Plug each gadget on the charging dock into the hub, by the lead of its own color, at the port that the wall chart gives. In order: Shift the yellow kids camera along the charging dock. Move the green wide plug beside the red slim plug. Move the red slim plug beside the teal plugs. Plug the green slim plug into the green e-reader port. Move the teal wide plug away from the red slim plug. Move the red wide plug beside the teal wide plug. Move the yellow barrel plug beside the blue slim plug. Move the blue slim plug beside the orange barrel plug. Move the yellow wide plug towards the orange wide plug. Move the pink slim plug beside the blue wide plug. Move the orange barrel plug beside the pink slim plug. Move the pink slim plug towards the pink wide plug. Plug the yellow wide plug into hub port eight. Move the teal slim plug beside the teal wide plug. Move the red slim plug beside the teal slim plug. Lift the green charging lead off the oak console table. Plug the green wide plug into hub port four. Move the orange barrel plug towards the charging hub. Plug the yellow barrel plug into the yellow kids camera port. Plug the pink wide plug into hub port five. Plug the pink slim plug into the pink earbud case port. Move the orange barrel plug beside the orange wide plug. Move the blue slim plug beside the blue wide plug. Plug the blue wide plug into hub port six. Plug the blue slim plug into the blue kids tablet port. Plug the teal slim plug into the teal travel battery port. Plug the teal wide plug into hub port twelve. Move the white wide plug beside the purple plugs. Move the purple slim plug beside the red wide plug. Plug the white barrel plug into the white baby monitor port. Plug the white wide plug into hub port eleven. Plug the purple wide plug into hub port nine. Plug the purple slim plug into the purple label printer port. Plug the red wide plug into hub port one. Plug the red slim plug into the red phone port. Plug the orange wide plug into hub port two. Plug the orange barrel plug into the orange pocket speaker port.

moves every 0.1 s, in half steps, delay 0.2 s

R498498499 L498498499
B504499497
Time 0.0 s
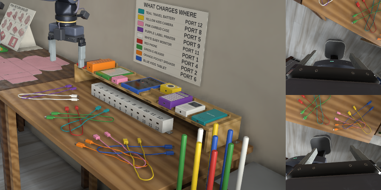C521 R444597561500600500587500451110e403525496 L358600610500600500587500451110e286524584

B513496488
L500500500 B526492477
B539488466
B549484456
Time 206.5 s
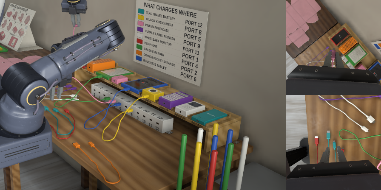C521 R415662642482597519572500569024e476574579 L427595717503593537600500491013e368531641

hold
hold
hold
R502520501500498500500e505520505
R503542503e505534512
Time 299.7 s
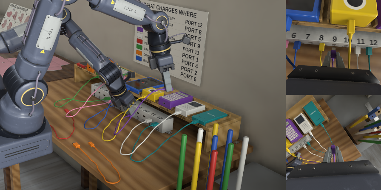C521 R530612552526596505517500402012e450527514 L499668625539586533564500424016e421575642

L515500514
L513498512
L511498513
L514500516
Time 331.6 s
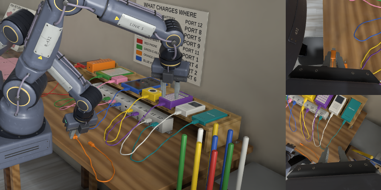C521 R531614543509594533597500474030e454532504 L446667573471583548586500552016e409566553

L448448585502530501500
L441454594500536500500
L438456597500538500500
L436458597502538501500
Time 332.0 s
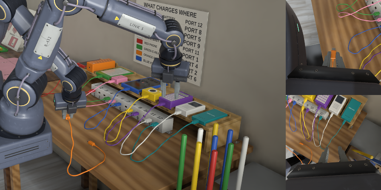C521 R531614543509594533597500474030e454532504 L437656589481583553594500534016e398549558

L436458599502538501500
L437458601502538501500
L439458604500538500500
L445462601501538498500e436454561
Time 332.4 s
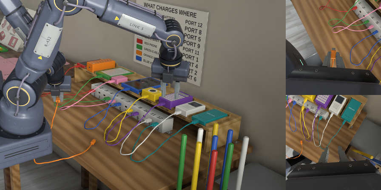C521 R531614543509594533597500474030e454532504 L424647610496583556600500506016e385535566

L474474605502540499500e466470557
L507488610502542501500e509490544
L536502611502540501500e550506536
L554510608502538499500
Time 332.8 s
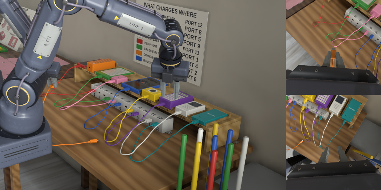C521 R530614543509594533597500474030e455531504 L416641632513583554597500477016e373526579

L562514606502538499500
L567518605502538499500
L564538598501538498500
L560560583501536498500
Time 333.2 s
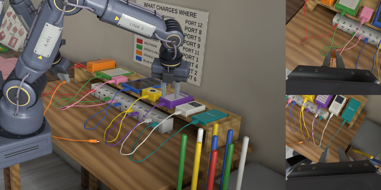C521 R531614543509594533597500474030e455532504 L428644654527583548587500451016e386528587

L555576571502536499500
L554584562502532499500e615618544
L549574555501524498500e581596551
L549556549501516498500e550568551
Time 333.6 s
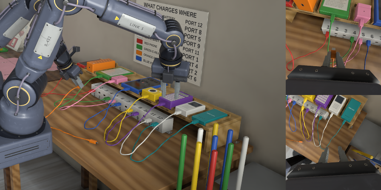C521 R531614543509594533597500474030e454531504 L440657670538583540572500430016e413546594

L547534542501510498500e527542545
L542520536e513524537
L525508523e507514521
L508502510e504506507
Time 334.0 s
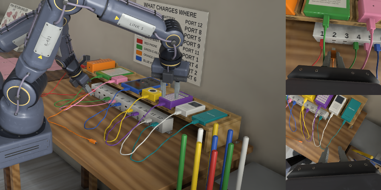C521 R531614543509594533597500474030e454531504 L450668679543583536564500423016e425561604

hold
hold
L504502507
L510502515
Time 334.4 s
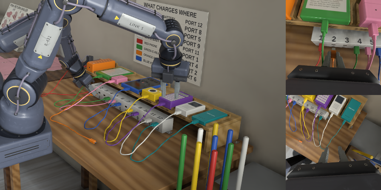C521 R531614543509594533597500474030e454531504 L452668681543583536564500423016e426563606

L512500518
L513498514
L513498512
L517500515
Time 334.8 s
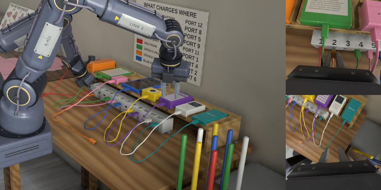C521 R531614543509594533597500474030e454531504 L454669684543583536564500423016e426563609

L519500520
L521500520e504510509
L516498517
hold
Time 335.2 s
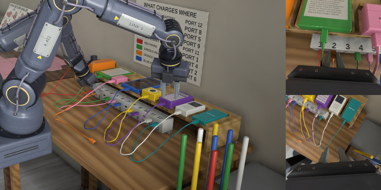C521 R530614543509594534597500474030e455531504 L456669685542584535564500423016e425562612

L506500508
L498500499
L496500499
hold
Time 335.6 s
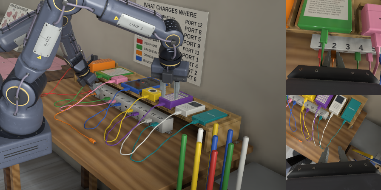C521 R531614543509594533597500474030e454532504 L456669685542584535564500423016e425562612

hold
L498498499500500500512
hold
hold
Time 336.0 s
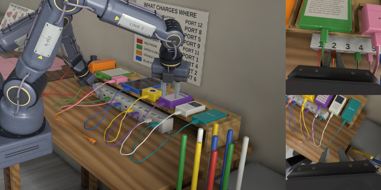C521 R531614543509594533597500474030e454531504 L456669685543583536564500423016e426563611

hold
hold
hold
L494496498500500500496
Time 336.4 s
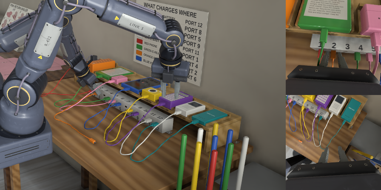C521 R531614543509594533597500474030e454531504 L456669685543583536564500423028e425563611

L486480492
L478460484e481466480
L466438474e467446470
L459424466e449430467
L458414466e434418468
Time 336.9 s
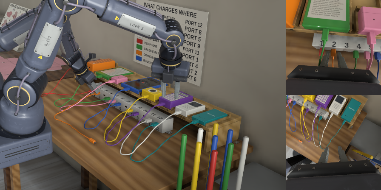C521 R531614543509594533597500474030e454531504 L454665683543583536564500423024e423559609

L461416467e428422468
L476420458499508502500e426430465
L492434444499518502500e434446461
L507462415497534503500e446462462
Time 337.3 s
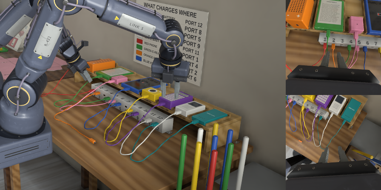C521 R531614543509594533597500474030e454531504 L446648676543583536564500423024e411543601

L515488390496546505500e456474463
L519502377496552507500e464482465
L520506373496552507500e470488465
L520506373498554506500e476490465
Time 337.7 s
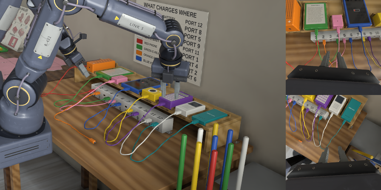C521 R531614543509594533597500474030e454532504 L447639660547584525546500411024e398534594

L518506372498554506500
L520506375498552508500
L520506373498552508500
L520504373500554506500
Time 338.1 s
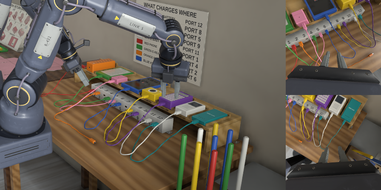C521 R531614543509594533597500474030e454531504 L451640633549587505509501400024e393532586

L518504372500554506500
L517504376502552507500e496516453
L520508375502552507500e501520452
L516522388503550505500e516524465
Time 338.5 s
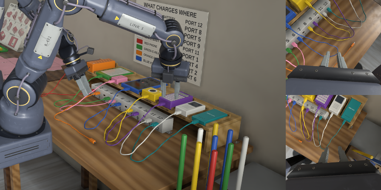C521 R531614543509594533597500474030e454531504 L456642607543590488472500404024e390533578

L512538410501548504500e531528477
L507562444501540504500e552536493
L503578474501530502500
L499574496502522501500
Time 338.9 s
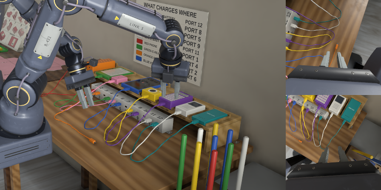C521 R531614543509594533597500474030e454531504 L459646583532592476439500421024e392537570

L498558499500516500500
L498532501500508500500
L496510501
hold
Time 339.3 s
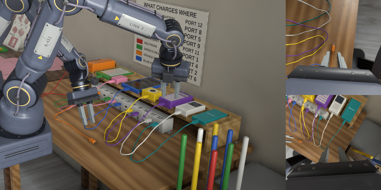C521 R531614543509594533597500474030e454532504 L460662580525593472426500433024e404545572

L498498501500500500500
hold
hold
L504520495
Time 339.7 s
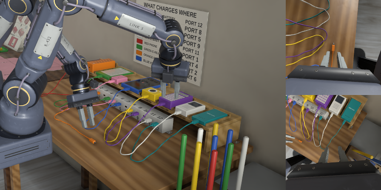C521 R531614543509594533597500474030e454532504 L460663580525593472425500434024e405546573

L509540488
L510548486
L510540486
L507534489
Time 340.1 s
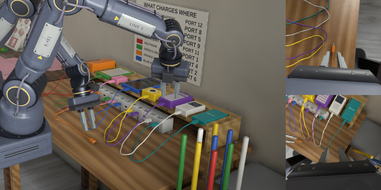C521 R531614543509594533597500474030e454532504 L461667579524593472425500434024e408549572

L506528491
L502518494500502500500
hold
hold
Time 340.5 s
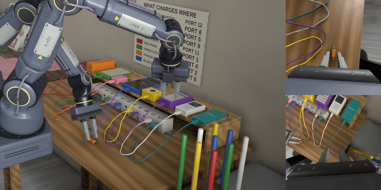C521 R531614543509594533597500474030e454532504 L463675576524593472425500434024e413554572

L498498501501500498476
hold
L498498499500500500500
hold
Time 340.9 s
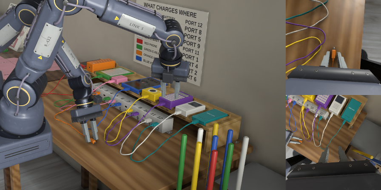C521 R531614543509594533597500474030e454532504 L464676576524593472424500434024e414555572

hold
hold
hold
hold
